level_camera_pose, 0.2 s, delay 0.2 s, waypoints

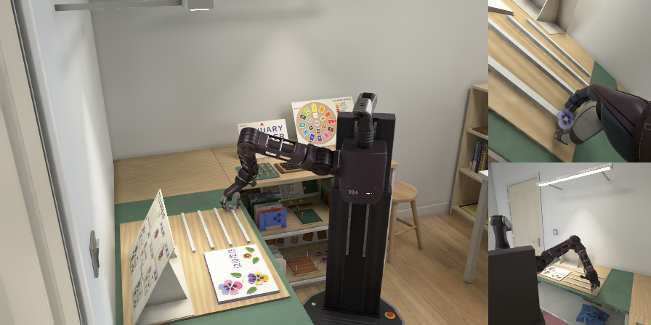R -85 991 1829, 0 100 -5, -96 -2 -27, 41, tips 13 13 105, 20 66 105, 5 67 106, -8 34 55, -17 33 50. Base. Camera 1819, -1 39 92, 100 3 0
R479748707500600495404498473041t500500500i500500500m500500500r500500500l500500500 B500500500

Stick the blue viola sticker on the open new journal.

R479748707500600494404498472017t500507499i500495500m500493499r500500499l499500499
